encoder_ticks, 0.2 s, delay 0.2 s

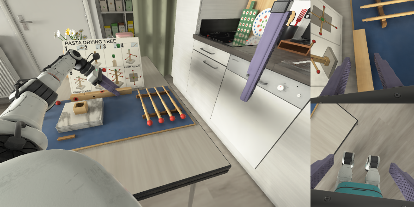R joints 122 3 -73 73 -63 115 -99, 372 22 315, 0 0 -100, 0 -100 0, 128. L joints 40 74 -15 35 100 -85 103, 456 692 30, 56 -31 -76, -49 -87 0, 54. Torso joints 205. Base. Head 45 36. Camera 132 62 430, 57 57 -59, 71 -71 0
3432,2085,1223,2877,1335,3358,919,128,2507,2890,1879,2452,3190,1077,3217,54,205,0,0,2048,2561,2457

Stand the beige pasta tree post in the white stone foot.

3432,2085,1223,2877,1335,3358,919,128,2507,2890,1879,2450,3190,1077,3215,14,205,0,0,2048,2562,2458
